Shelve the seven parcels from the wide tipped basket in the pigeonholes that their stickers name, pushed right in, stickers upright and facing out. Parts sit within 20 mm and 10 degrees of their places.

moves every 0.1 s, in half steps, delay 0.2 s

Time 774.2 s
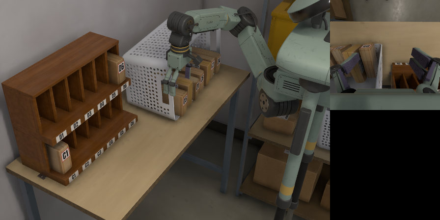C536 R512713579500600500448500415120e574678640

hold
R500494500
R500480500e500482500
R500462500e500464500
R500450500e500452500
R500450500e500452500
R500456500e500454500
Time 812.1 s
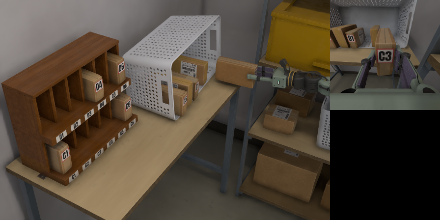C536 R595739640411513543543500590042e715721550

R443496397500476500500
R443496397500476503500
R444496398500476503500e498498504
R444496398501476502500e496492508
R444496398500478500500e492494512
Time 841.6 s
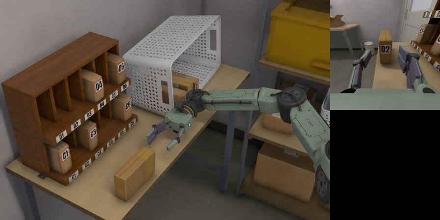C536 R496738531445512417416500555069e605704539

hold
R491510486
R481518474
R474522462e489504499
R471518459
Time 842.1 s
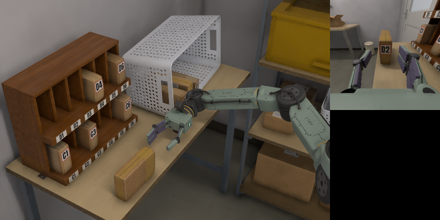C536 R496738530445512417416500555069e604704539

R471514459500502500500
R474508459
R477508462
R479504468
R488504482
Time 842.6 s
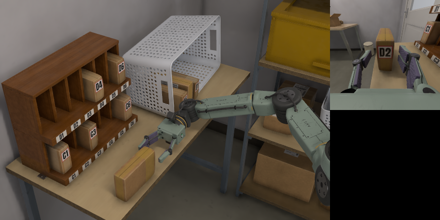C536 R489743520445512417417500555070e601705538

R495500494
R500500500
hold
R500500500500500500460
R500500500500500500460
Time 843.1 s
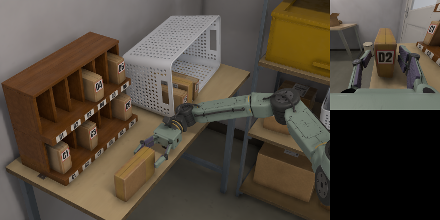C536 R486743516445512417417500555070e600706538

R500500500500500500460
R500500500500500500460
R500500500500500500460
R500500500500500500460
R500500500500500500490
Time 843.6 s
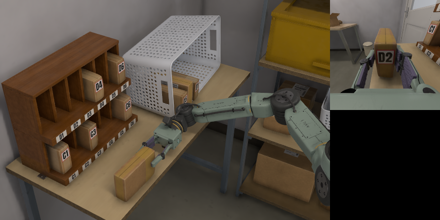C536 R486743516445512417417500555045e600706538

R500500500500500500490
R500496500500500500490
R499476498500502500500e507480502
R496454498500508500500e515464503
R492446494500520500500
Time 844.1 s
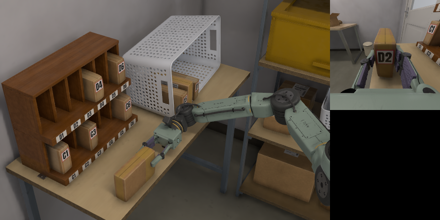C536 R486743516445512418417500556044e600706538

R488452489498532501500
R486456486498538501500
R484456487498538501500
R484456487498540501500
R484458487498540501500
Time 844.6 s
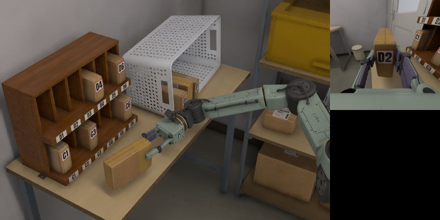C536 R483731513427513433432500574044e611698539

R484458487498540501500
R484456487498540501500
R485458489500540503500
R486458486501540502500
R486458486498538501500
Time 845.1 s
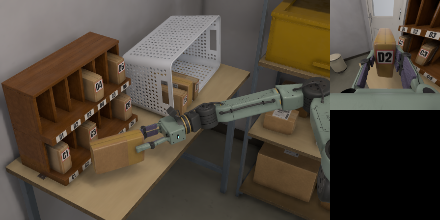C536 R478719510407513466466500594044e624697539

R486456486498538501500e487538503
R484458487498540501500
R484458487501540502500
R484458487501540502500
R485458489500540503500
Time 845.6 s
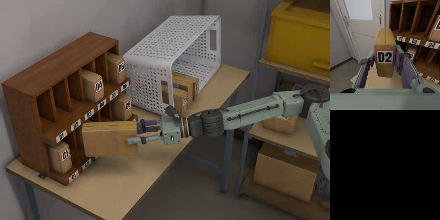C536 R475710507401513498498501600044e621702539

R486456486500540503500
R485458489501538502500
R486456486501540502500
R485458489501540502500
R487464487500532503500
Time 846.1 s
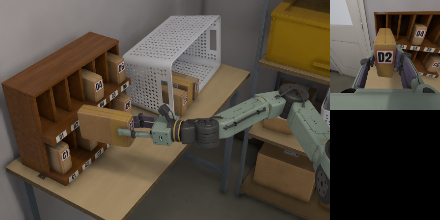C536 R471700504406513532533500595044e603701539

R491474492501522502500
R496486495501512502500
hold
R498498501
hold
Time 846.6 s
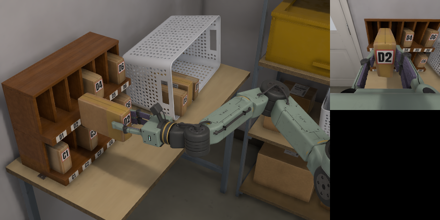C536 R469693501415513552552500585044e584695534

hold
hold
R478500511
R455502521
R440504531
R436502532
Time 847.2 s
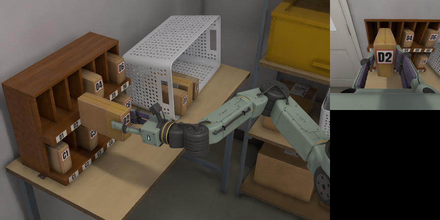C536 R468693502415513551552500585044e584695533

R440502531
R443502532
R449502532
R447502533
R443504534
